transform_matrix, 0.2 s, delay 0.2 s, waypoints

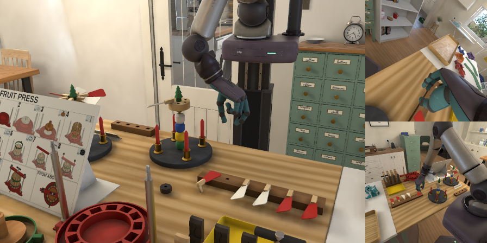R 506 8 172, -2 -6 -100, -7 100 -6, 23, tips 14 28 125, 23 66 126, 7 65 125, -10 40 66, -21 39 59. Base. Camera 1442 183 537, -88 -31 -36, -32 95 -3
matrix: -0.997 -0.068 -0.021 0.506 -0.067 0.996 -0.057 0.008 0.025 -0.056 -0.998 0.172; gripper: 0.023; thumb: 0.014 0.028 0.125; index: 0.023 0.066 0.126; middle: 0.007 0.065 0.125; ring: -0.010 0.040 0.066; little: -0.021 0.039 0.059
base: 0.000 0.000 0.000

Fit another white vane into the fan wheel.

matrix: -0.985 0.170 -0.018 0.613 0.171 0.983 -0.060 0.074 0.008 -0.063 -0.998 0.090; gripper: 0.022; thumb: 0.015 0.028 0.125; little: -0.021 0.039 0.060
base: 0.000 -0.001 0.000
